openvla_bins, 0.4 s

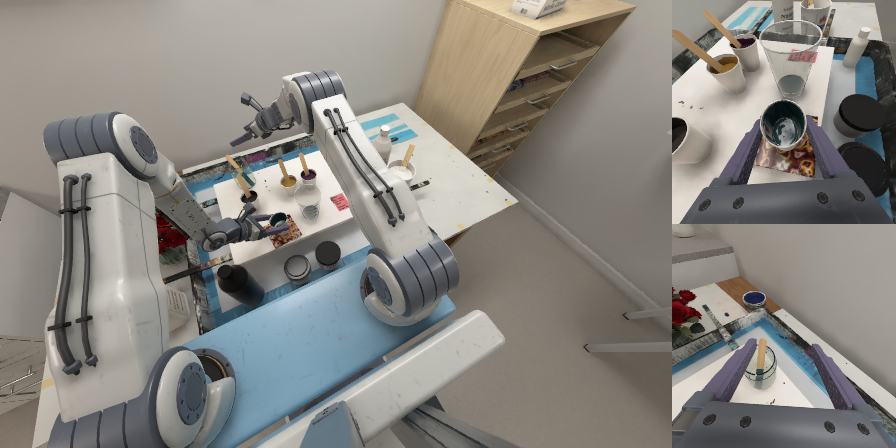R -341 -316 801, -80 6 60, 32 -81 50, 80. L -197 -6 778, 53 -15 84, 73 57 -36, 58. Camera 814, 0 -53 -85

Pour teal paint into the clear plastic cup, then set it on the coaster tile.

128 128 128 128 128 128 255 128 129 129 128 128 128 178
